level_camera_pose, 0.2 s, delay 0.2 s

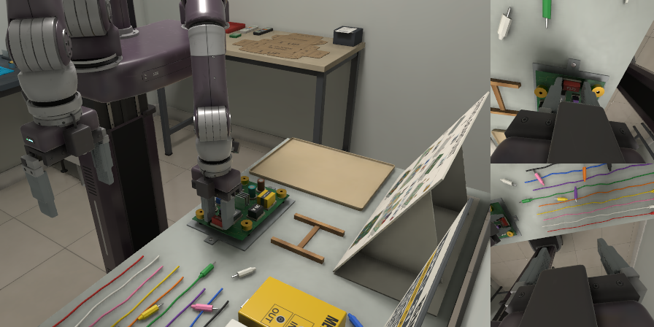R -265 362 561, 0 100 1, -57 1 -82, 94. L -70 567 758, 0 100 0, -82 0 57, 39. Base. Camera 606, -1 50 87, 100 2 0
R434591390500600501443501418094 L483642440500600500418500557039 B500500500

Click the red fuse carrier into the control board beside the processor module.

L483641439500600500418500557044
